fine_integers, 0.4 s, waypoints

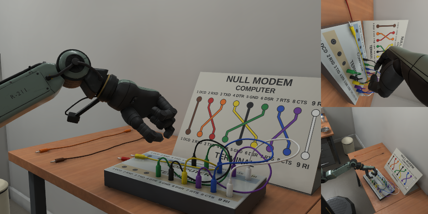R 227 -534 134, -52 -59 -63, 75 -66 0, 7, tips 22 38 129, 24 75 130, 7 52 89, -13 48 79. Base. Camera -465 -399 326, 97 -17 -17, -17 -99 0
22687,-53395,13369,23249,10440,-11148,708,2200,3754,12859,2384,7499,13030,748,5245,8932,-1330,4838,7934,0,0,0

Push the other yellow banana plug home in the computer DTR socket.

26099,-52668,13180,25960,12688,-6317,711,2198,3767,12850,2314,7511,13016,738,5248,8947,-1335,4812,7876,-4,1,-2
